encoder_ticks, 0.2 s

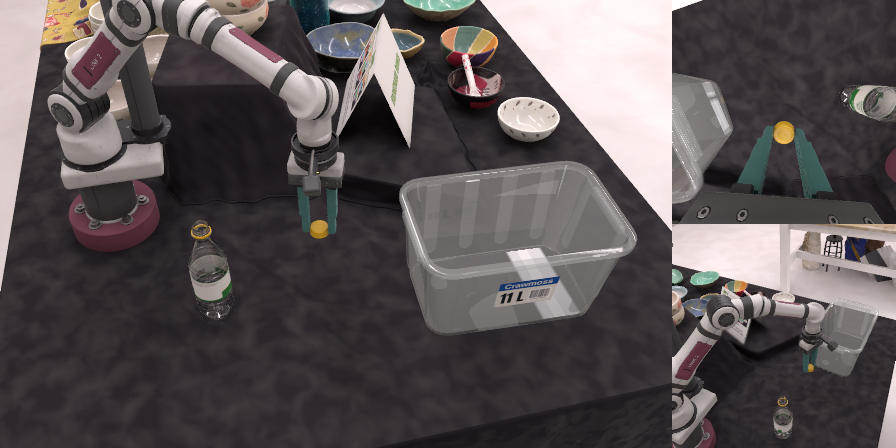R joints -51 36 78 -22 78 -131, 297 366 189, 0 1 -100, -35 -94 -1, 31. Camera 1092 224 966, -70 15 -69, 22 98 -1
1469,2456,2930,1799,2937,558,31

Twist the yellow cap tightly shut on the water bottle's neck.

1498,2375,2976,1782,2988,476,0
